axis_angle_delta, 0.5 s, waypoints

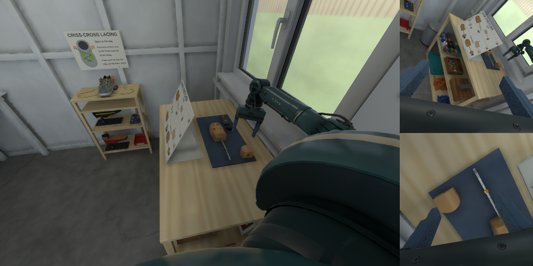R 399 -556 919, -2 23 -97, 71 69 14, 84. L 477 354 1134, 41 -85 -33, -74 -52 43, 110. Base. Head -39 39. Camera 96 -54 1363, 60 -49 -63, -63 -78 0

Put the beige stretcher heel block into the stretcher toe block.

right position: -1.4 -3.2 -7.0; rotation: -0.51 0.12 0.85 16.7
left position: 0.0 0.0 0.0
base: 0.0 0.0 0.0
